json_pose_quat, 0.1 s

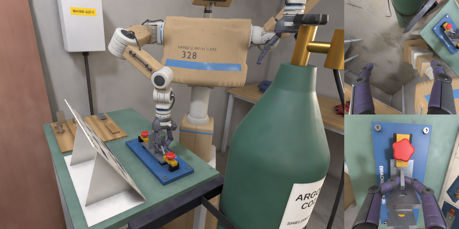R 359 -124 71, 9 3 -100, 70 -71 4, 1, tips 0 -8 145, 0 10 146. L 295 286 454, 0 0 -100, 0 -100 0, 126, tips 0 75 146, 0 -74 147. Base. Camera 1123 41 560, -91 -15 -39, -18 98 4
{"right": {"position": [0.359, -0.124, 0.071], "rotation": [0.005, 0.923, 0.382, 0.047], "gripper": 0.001, "thumb": [0.000, -0.008, 0.145], "index": [0.000, 0.010, 0.146]}, "left": {"position": [0.295, 0.286, 0.454], "rotation": [0.001, 1.000, 0.001, -0.001], "gripper": 0.126, "thumb": [0.000, 0.075, 0.146], "index": [0.000, -0.074, 0.147]}, "base": [0.000, 0.000, 0.000]}

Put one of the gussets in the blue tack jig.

{"right": {"position": [0.358, -0.124, 0.064], "gripper": 0.000, "thumb": [0.000, 0.018, 0.129], "index": [0.000, -0.030, 0.117]}}
